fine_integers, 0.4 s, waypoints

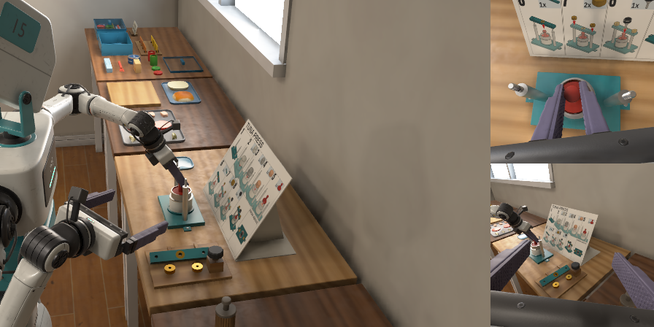R 346 -249 1255, 56 80 -23, 77 -60 -21, 128. L 484 374 973, 48 17 -86, 34 -94 0, 23. Base. Camera 368 -1322 1926, 16 87 -46, 99 -15 6
34642,-24853,125508,-18985,-7432,-13435,12800,48443,37441,97314,-28999,-5022,-7954,2252,0,0,0

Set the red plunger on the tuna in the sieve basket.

34639,-24855,125512,-18983,-7433,-13437,12800,48379,37476,96682,-29006,-5020,-7960,3752,2,-2,1
